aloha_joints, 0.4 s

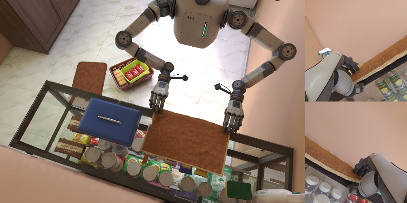R joints 82 34 -115 115 -24 -85 114, 542 -57 979, 81 5 -58, 58 2 82, 32, tips 15 22 124, 21 69 125, 4 69 125, -13 70 122, -27 71 109. L joints 50 73 -79 114 -48 -46 123, 543 258 977, 83 -6 -56, -56 2 -83, 34, tips 15 -21 124, 21 -71 125, 4 -71 125, -13 -69 122, -28 -71 109. Torso joints 555. Camera 911 46 1949, -38 -14 -91, -29 96 -3
[0.871, 1.280, -1.378, 1.985, -0.843, -0.797, 2.152, 0.36, 0.015, -0.021, 0.124, 0.021, -0.071, 0.125, 0.004, -0.071, 0.125, -0.013, -0.069, 0.122, -0.028, -0.071, 0.109, 1.432, 0.585, -2.003, 2.005, -0.412, -1.484, 1.992, 0.33, 0.015, 0.022, 0.124, 0.021, 0.069, 0.125, 0.004, 0.069, 0.125, -0.013, 0.070, 0.122, -0.027, 0.071, 0.109, 0.555]

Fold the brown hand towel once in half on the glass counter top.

[0.882, 1.277, -1.370, 1.982, -0.822, -0.786, 2.136, 0.21, 0.015, -0.028, 0.124, 0.021, -0.062, 0.125, 0.004, -0.062, 0.125, -0.013, -0.061, 0.121, -0.028, -0.062, 0.109, 1.439, 0.588, -1.992, 2.001, -0.400, -1.471, 1.984, 0.20, 0.015, 0.029, 0.124, 0.021, 0.061, 0.125, 0.004, 0.062, 0.125, -0.013, 0.061, 0.122, -0.028, 0.062, 0.109, 0.555]
